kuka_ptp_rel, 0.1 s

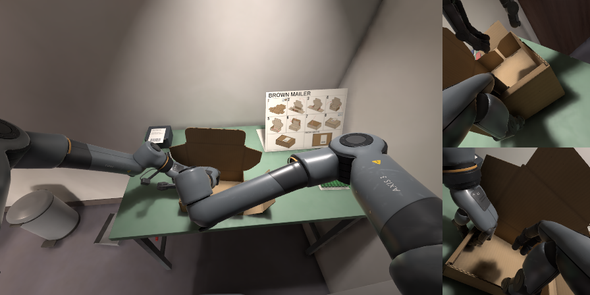R joints 74 32 -92 120 37 -96 121, 451 51 130, -1 -2 -100, 98 -22 0, 53, tips 17 14 123, 27 82 125, 6 84 124, -16 82 121. L joints 84 56 -129 85 -4 33 64, 519 142 28, 0 0 -100, 3 100 0, 4, tips 17 -39 122, 25 -58 124, 6 -60 123, -14 -61 120. Torso joints 715. Base. Head -1 45. Camera 132 -1 653, 71 -1 -70, -1 -100 0

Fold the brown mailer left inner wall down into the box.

R: PTP_REL {A1 0.24, A2 -0.28, A3 0.17, A4 -0.43, A5 0.15, A6 1.41, A7 -1.75}
R: GRIP(45.6)
R: SET_thumb({thumb_x 0.0, thumb_y 1.0, thumb_z 0.0})
R: SET_index({index_x -0.2, index_y -1.6, index_z 0.0})
R: SET_middle({middle_x 0.0, middle_y -1.6, middle_z 0.0})
R: SET_ring({ring_x 0.1, ring_y -1.6, ring_z 0.0})
L: GRIP(0.3)
